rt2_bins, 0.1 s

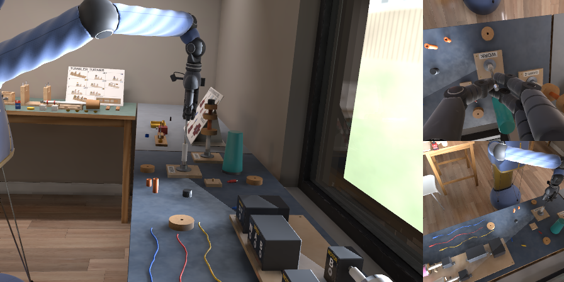R 878 -61 241, -3 10 -99, 20 98 9, 0, tips 0 -9 175, 15 9 177, -15 0 174. Base. Camera 684 -1747 529, 17 96 -22, 99 -15 7

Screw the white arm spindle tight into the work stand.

0 127 127 128 128 128 94 255 128 128 128 128 128 128 128 128 128 128 128 128
